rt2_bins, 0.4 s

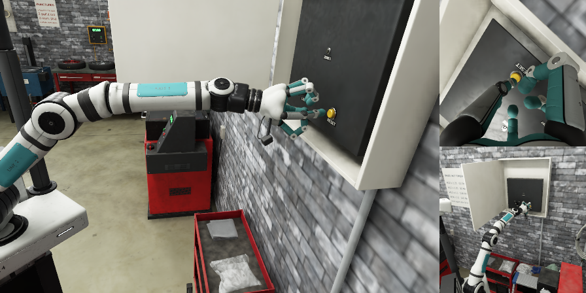R 776 527 1604, 90 43 -8, -40 88 23, 20, tips 0 0 146, 25 -8 109, 16 22 108, -16 22 108, -26 -8 108. Camera 930 -168 1823, -48 76 -44, 83 56 5

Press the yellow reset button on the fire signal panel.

0 134 132 128 128 128 128 223 128 128 128 128 128 128 128 128 128 128 128 128 128 128 128
